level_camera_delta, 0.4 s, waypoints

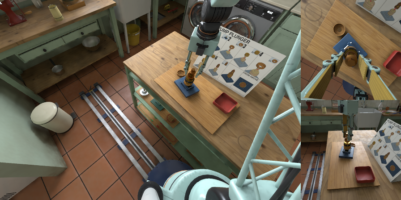R 251 590 533, 2 100 -1, 92 -2 -39, 51. Camera 1578, 0 87 50, 100 0 0

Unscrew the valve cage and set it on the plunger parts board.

R500501500501505500506
